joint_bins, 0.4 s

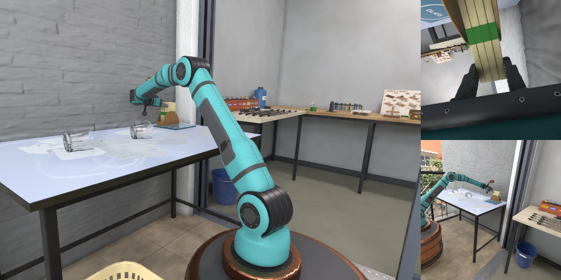R joints 20 39 69 -80 69 104, 940 -537 886, -5 -97 -26, 100 -5 0, 40. Base. Camera -153 742 1015, 49 -85 -20, -86 -50 4

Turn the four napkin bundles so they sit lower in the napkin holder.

134 127 103 185 125 80 89 128 128 128
